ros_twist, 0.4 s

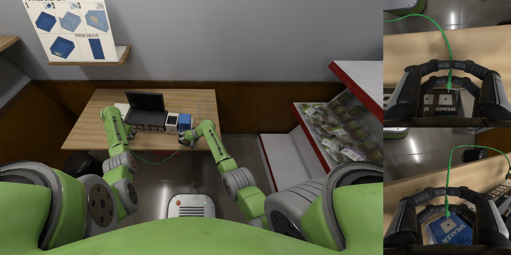R 482 63 33, 6 58 -81, 9 81 58, 0, tips 19 -7 131, 18 6 131, -18 9 130, -18 -11 129. L 512 423 33, 0 0 -100, 11 99 0, 0, tips 19 13 128, 18 1 128, -18 -4 133, -18 16 132. Base. Camera 103 2 809, 53 0 -85, 0 -100 0

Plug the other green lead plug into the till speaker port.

right_twist: {linear: {x: 0.001, y: -0.003, z: 0.000}, angular: {x: 0.00, y: 0.00, z: 0.00}}
right_gripper: {position: 0.000}
right_thumb: {thumb_x: 0.000, thumb_y: 0.000, thumb_z: 0.000}
right_index: {index_x: 0.000, index_y: 0.000, index_z: 0.000}
right_middle: {middle_x: 0.000, middle_y: 0.000, middle_z: 0.000}
right_ring: {ring_x: 0.000, ring_y: 0.000, ring_z: 0.000}
left_twist: {linear: {x: 0.001, y: -0.002, z: 0.000}, angular: {x: 0.00, y: 0.00, z: 0.00}}
left_gripper: {position: 0.000}
left_thumb: {thumb_x: 0.000, thumb_y: -0.021, thumb_z: -0.013}
left_index: {index_x: 0.000, index_y: 0.029, index_z: -0.024}
left_middle: {middle_x: 0.000, middle_y: 0.026, middle_z: -0.025}
left_ring: {ring_x: 0.000, ring_y: -0.029, ring_z: -0.021}
cmd_vel: {linear: {x: 0.000, y: 0.000}, angular: {z: 0.000}}
